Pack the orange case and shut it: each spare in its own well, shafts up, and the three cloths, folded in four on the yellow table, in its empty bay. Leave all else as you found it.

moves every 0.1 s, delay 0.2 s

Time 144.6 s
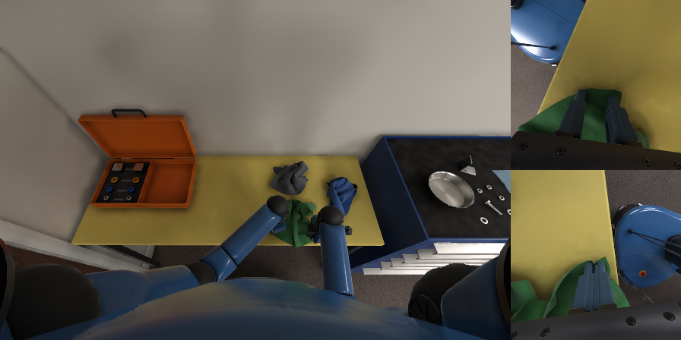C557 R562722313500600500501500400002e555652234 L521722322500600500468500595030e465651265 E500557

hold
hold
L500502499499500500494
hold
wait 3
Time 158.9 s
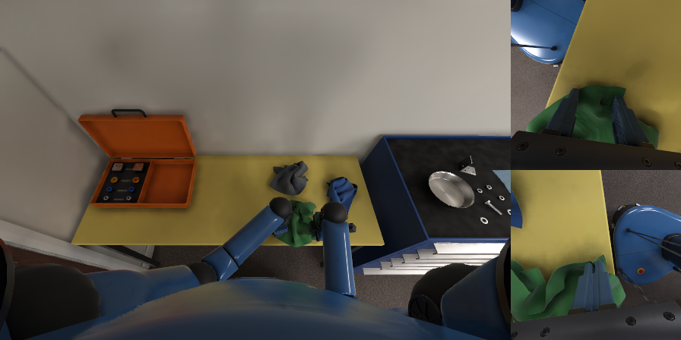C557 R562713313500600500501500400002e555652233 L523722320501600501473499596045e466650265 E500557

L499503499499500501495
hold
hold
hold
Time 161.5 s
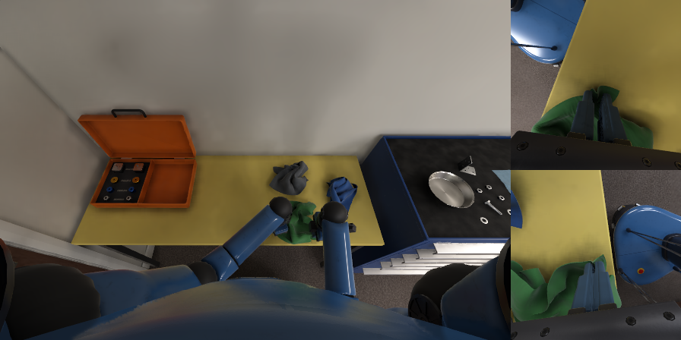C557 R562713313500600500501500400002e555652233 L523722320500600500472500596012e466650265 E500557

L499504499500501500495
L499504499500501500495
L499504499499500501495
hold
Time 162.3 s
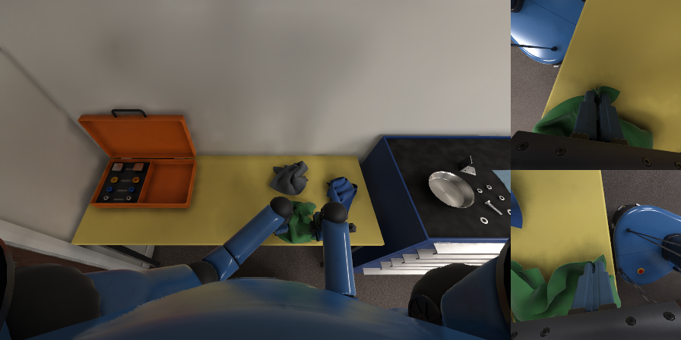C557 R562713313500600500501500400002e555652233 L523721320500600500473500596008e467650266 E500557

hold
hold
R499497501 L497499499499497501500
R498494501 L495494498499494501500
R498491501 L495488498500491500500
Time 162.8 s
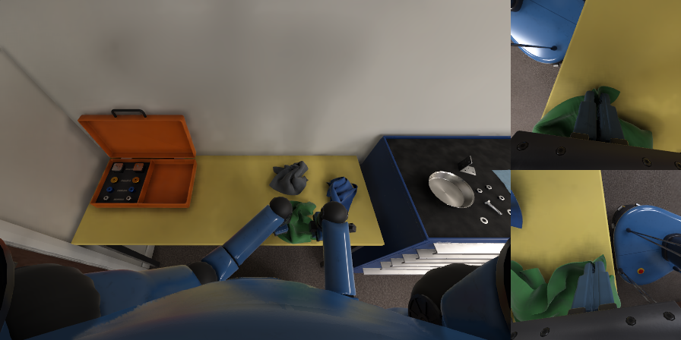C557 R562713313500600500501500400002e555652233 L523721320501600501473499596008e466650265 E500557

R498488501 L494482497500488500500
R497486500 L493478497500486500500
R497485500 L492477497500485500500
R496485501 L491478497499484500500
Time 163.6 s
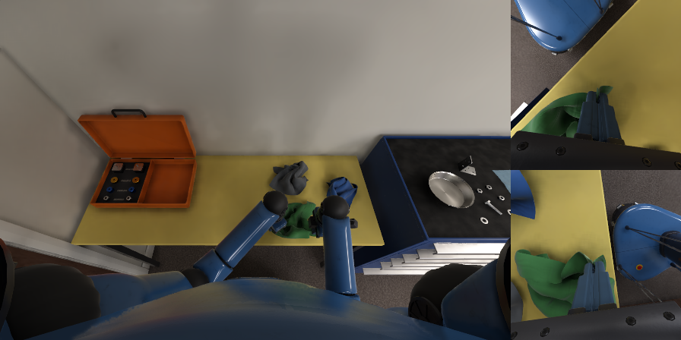C557 R560703313500600500501500400002e556652234 L517706318500600500439500580003e461652261 E500557

R492487500 L485485496500485501500
R492488499 L484485496500484500500
R491488500 L484486497500484500500
R491488500 L484486497500485500500
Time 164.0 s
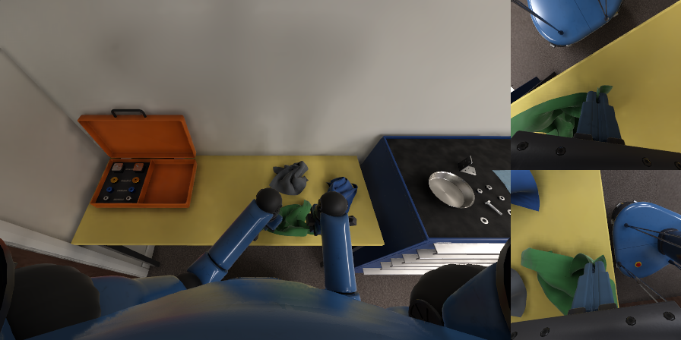C557 R556697313500600500501500400002e556653234 L511699317500600500423500563003e458653258 E500557

R490488500 L484486497500485500500
R489489500 L483487497499485500500
R487490500 L481489497499485501500
R482492500 L477491498500488501500
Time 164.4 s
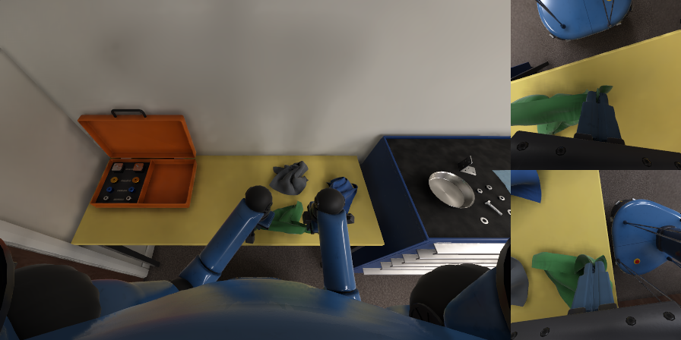C557 R553692313500600500501500400002e557653236 L505693315501600501411500546003e454653255 E500557

R477495500 L473494498500491500500
R473497500 L469497498500493500500
R470498499 L466499499500494501500
R469499499 L465500499500494501500
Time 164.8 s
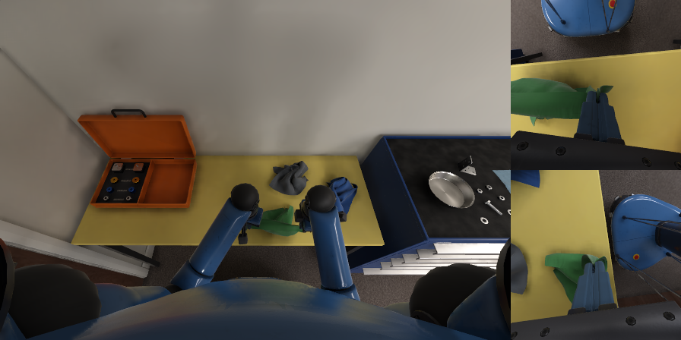C557 R544688313500600500501500400002e558653238 L494688314501600500403501525003e451654251 E500557

R470500500 L464500499500493501500
R470500500 L464499499500493502500
R470499500 L464499499500493502500
R471499499 L464500499500493502500
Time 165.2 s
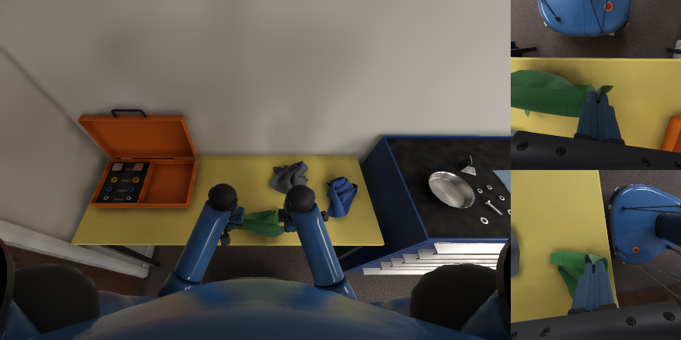C557 R530688313499600500501500400002e559653242 L480688313502600500401502516003e447654244 E500557

R470499499 L465499500500494501500
R473500499 L469499499500494501500
R477500500 L473500499500495502500
R483500500 L479500500500496502500
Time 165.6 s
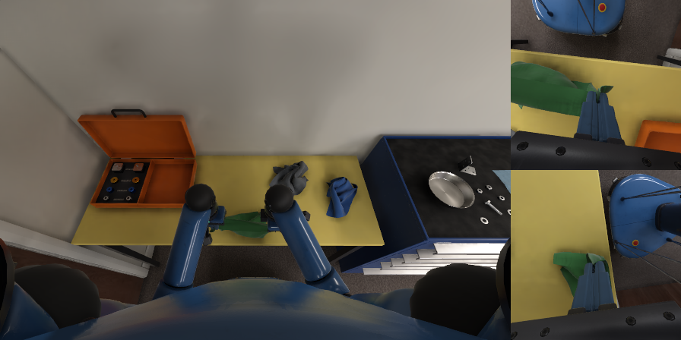C557 R518687313499600500501500400002e556654248 L466687313501600500400501507003e447653239 E500557

R489500500 L485499500500497501500
R496501499 L491500500
hold
hold
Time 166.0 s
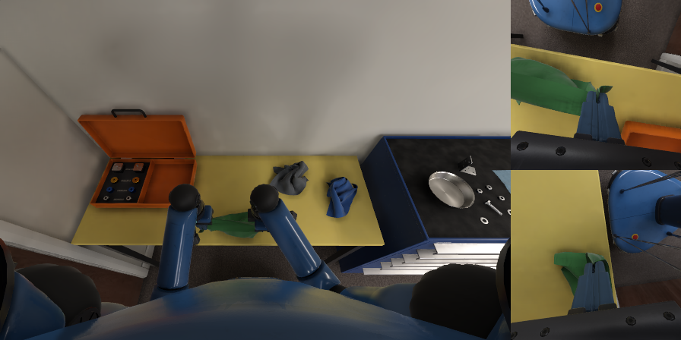C557 R507687313499600500501500400002e554654252 L456687313502600500400502500003e448653237 E500557

R503500500
hold
R503501499 L499500500
R502502495 L500500496
R501502489 L501501490
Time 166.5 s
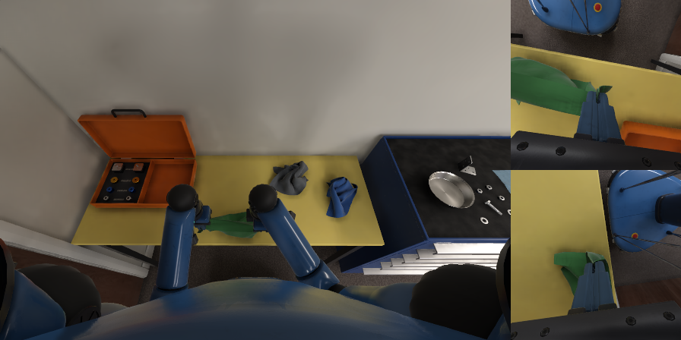C557 R506687313499600500501500400002e553653252 L455687312501600500400501500003e448653237 E500557

R500502483 L502502484
R500503478 L502502479
R500503476 L501502477
R501503475 L501502476
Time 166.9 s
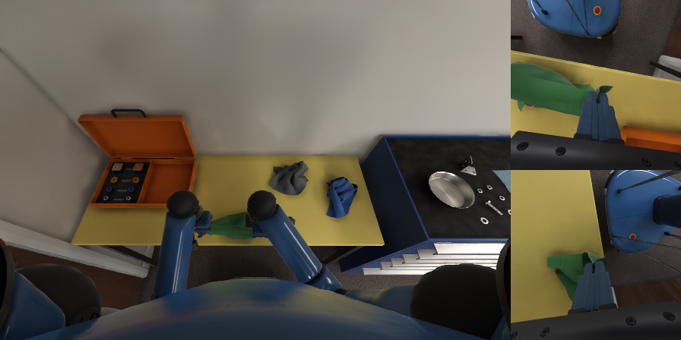C557 R506687308499600500501500400002e555654250 L456688308501600499400501500003e447652232 E500557

R501502477 L500502477
R501502479 L500502480
R501502484 L500501484
R500501489 L500501489
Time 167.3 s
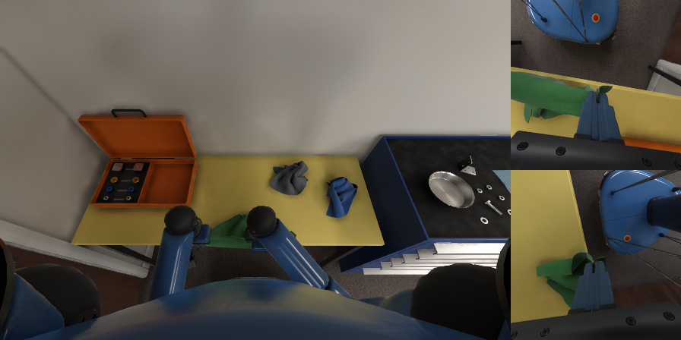C557 R506689297500600501501501400002e561653244 L456689297500600500400500500003e445650222 E500557

R500500494 L500500495
hold
hold
hold
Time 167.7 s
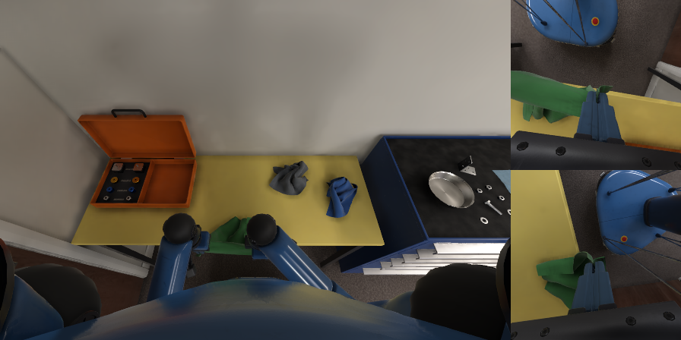C557 R506689293499600500501500400002e564653242 L456689293501600500400501500003e444648216 E500557

hold
hold
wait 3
R500497505501500499500 L500497505502500501500
R500494512503500499500 L499494511503499501500
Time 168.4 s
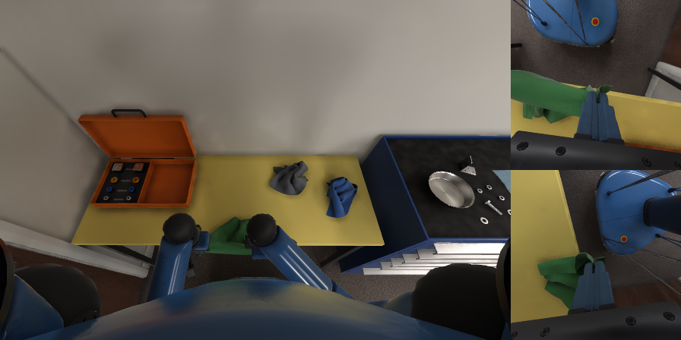C557 R506689293500600500501500400002e564653242 L456689293501600500400501500003e444648216 E500557

R499492518505500500500 L499492518504499500500
R499489523506500500500 L499489523506500500500
R499486528507501500500 L498486528507500500500
R499484532508501500500 L498484532508500500500
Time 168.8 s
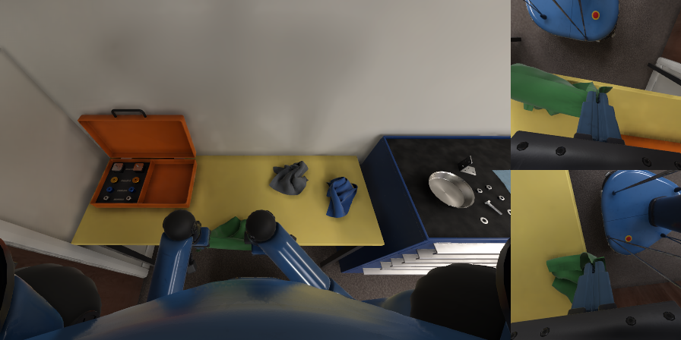C557 R506687298500600504501504400002e561653244 L456687298500600504400500499003e444649219 E500557

R498483534509500500500 L498483534509500500500
R498483534509500499500 L498483534509500501500
R498483535509500499500 L498483535509499501500
R498482535509500500500 L499483535509499500500
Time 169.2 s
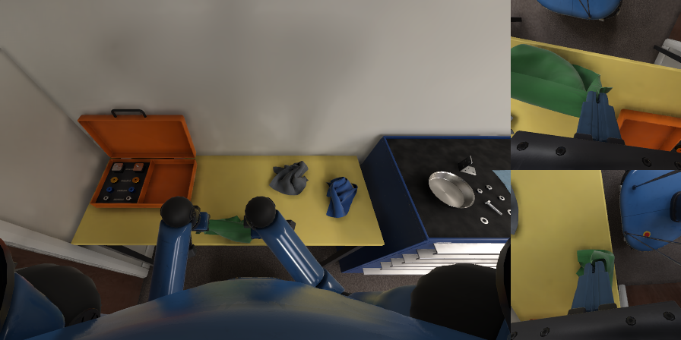C557 R505680311499599515500515401002e556654249 L455680311500599516400500500003e446651228 E500557

R499482535509500500500 L499482534509500500500
R499482534509500500500 L499481534509500500500
R498481532508500500500 L498480533508500500500
R498479532507500500500 L498479532507500500500
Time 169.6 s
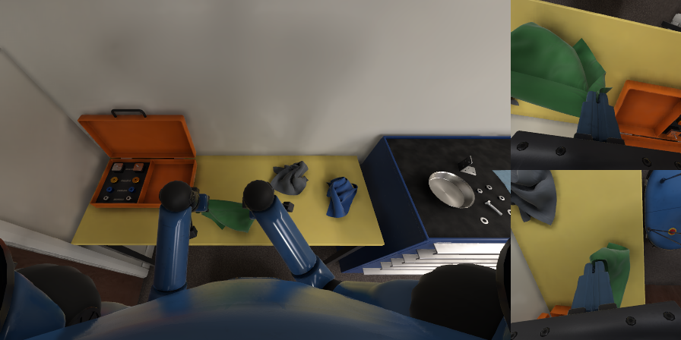C557 R504672327500596528500528404002e550653256 L455672327500596529400500499003e448653239 E500557

R499478532507500500500 L499479531506500500500
R499478531507500500500 L499478531506500500500
R499478530506501500500 L499477531506500500500
R499477530506501500500 L499477530506500500500
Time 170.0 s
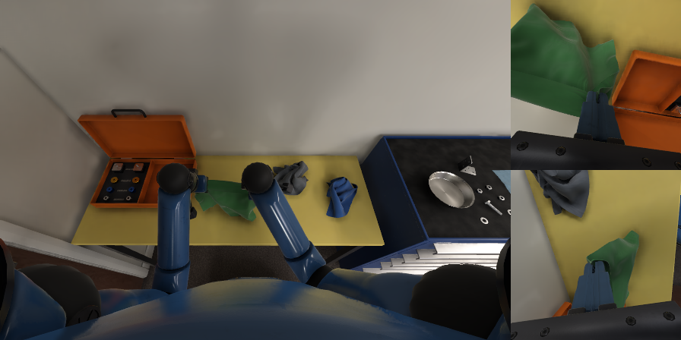C557 R503663341500592539500539408002e544651264 L454663341500592539400500499003e449654252 E500557

R499477531506500499500 L499478530506499500500
R499477531506500499500 L499477530506499500500
R499478529506500500500 L498478530506500501500
R499479527506500500500 L498479528506500501500
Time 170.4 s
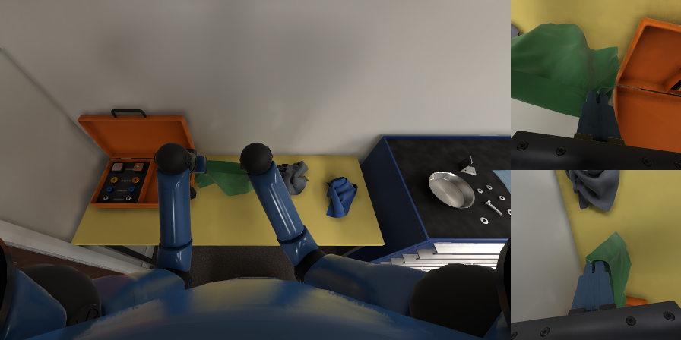C557 R503653355501588547500547412002e539648274 L453653355500588547400500499003e450652265 E500557

R499481524505500500500 L499482524505500500500
R499484520504500500500 L500485519504500500500
R500489514503500500500 L500488514503500500500
R500492509502500500500 L500491510502500500500
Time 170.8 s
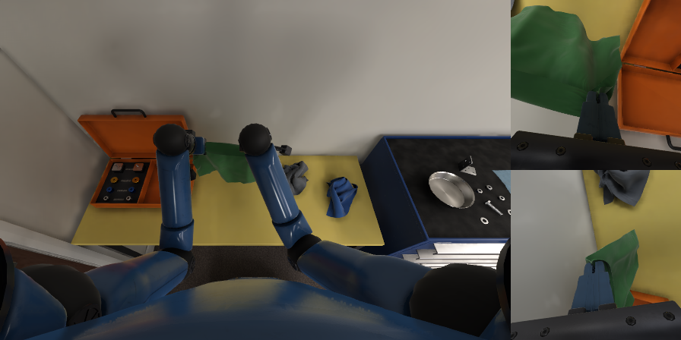C557 R502644367501584553500553416002e535644282 L453644367499584554400500499003e450649277 E500557

R500496505
R500498501501500500500 L500498501501500500500
hold
R500500499
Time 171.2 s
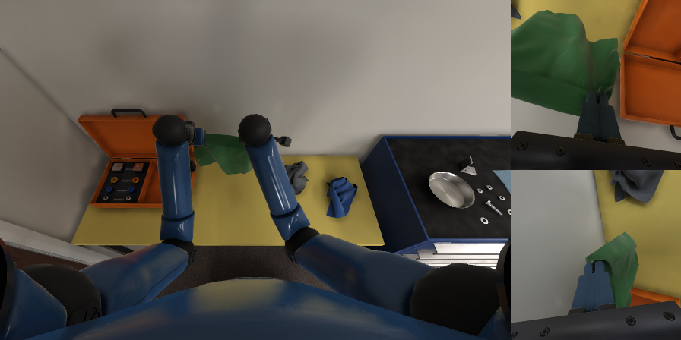C557 R502641372501583556500556417002e534642286 L453641372499583556400500499003e450647281 E500557

hold
hold
hold
hold
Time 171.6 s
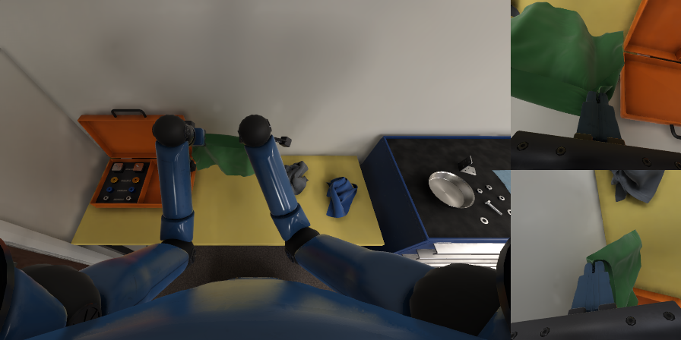C557 R502641372500583556500556417002e534643286 L453641372499582557400500499003e450647281 E500557

hold
hold
hold
hold
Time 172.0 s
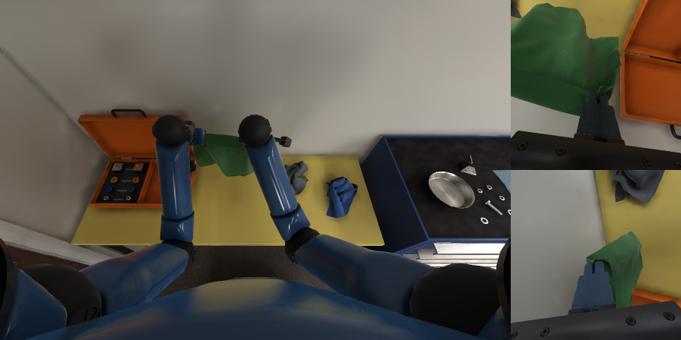C557 R502641372500583556500556417002e534643286 L453641372499582557400500499003e450647281 E500557

hold
hold
hold
hold
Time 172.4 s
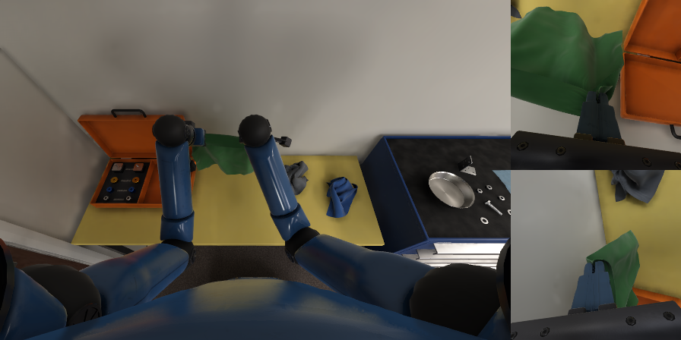C557 R502641372500583556500556417002e534643286 L453641372499582557400500499003e450647281 E500557

hold
hold
hold
hold
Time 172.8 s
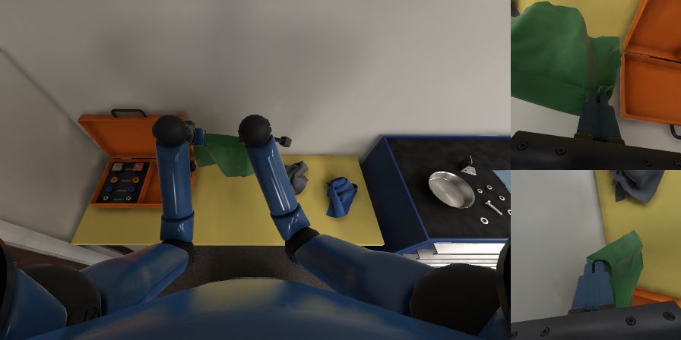C557 R502641372500583556500556417002e534643286 L453641372499582557400500499003e450647281 E500557

hold
hold
hold
hold
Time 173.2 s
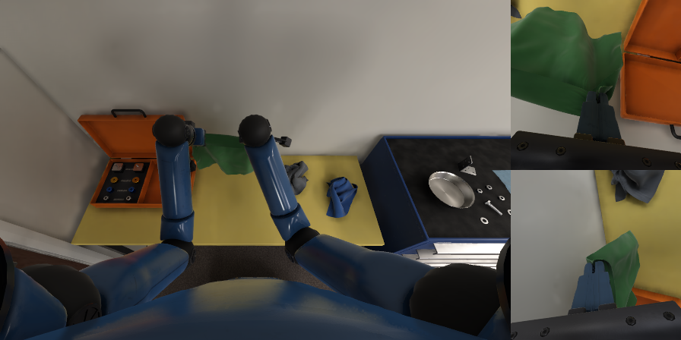C557 R502641372500583556500556417002e534643286 L453641372499582557400500499003e450647281 E500557

hold
hold
hold
R501502506 L500502505
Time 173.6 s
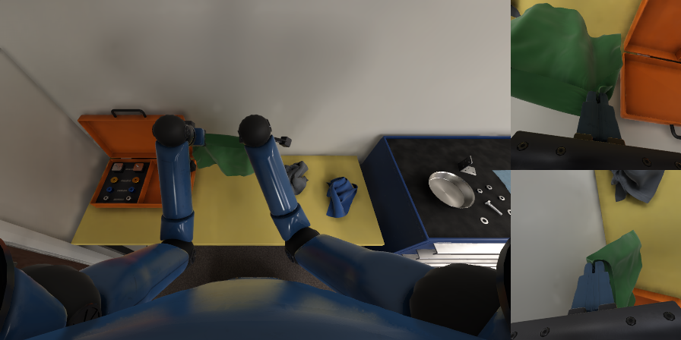C557 R502641372500583556500556417002e534643286 L453641372499582557400500499003e450647281 E500557

R502504512 L501505512
R503506518 L503507519
R504509524 L504508524
R505510528 L504509527
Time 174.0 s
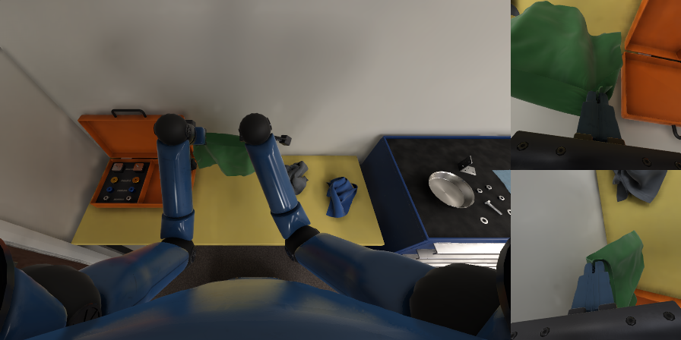C557 R502642375500583556500556417002e534642287 L453642375499582557400500499003e450647282 E500557

R505510529 L504510529
R505510530 L504511529
R504511528 L504511528
R504513522 L503513522
